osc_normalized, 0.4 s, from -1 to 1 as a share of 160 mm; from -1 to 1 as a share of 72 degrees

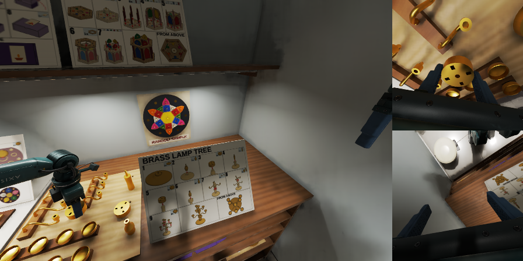R 349 -400 416, -1 0 -100, 0 100 0, 110. L 397 457 74, -15 13 -98, -57 -82 -2, 57. Base. Head 1 29. Camera 120 2 565, 87 1 -49, 2 -100 0

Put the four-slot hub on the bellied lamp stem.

[0.000, 0.000, 0.000, 0.000, 0.000, 0.000, -1.00, 0.169, -0.197, 0.539, 0.006, -0.074, 0.366, 0.14, 0.000, 0.000, 0.000, 0.000, 0.000]
